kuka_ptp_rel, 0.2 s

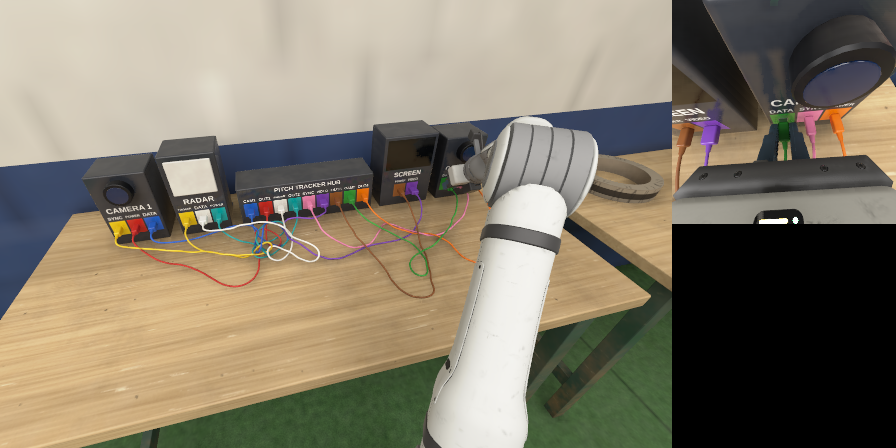R joints 35 36 81 47 34 -69, 718 -347 59, 69 2 -72, 3 -100 0, 15. Torso joints 335. Base. Head -12 38. Camera 7 133 530, 78 -16 -61, -20 -98 0

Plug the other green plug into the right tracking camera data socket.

PTP_REL {A1 -0.36, A2 0.77, A3 -1.29, A4 -0.83, A5 0.14, A6 1.16}
GRIP(0.0)
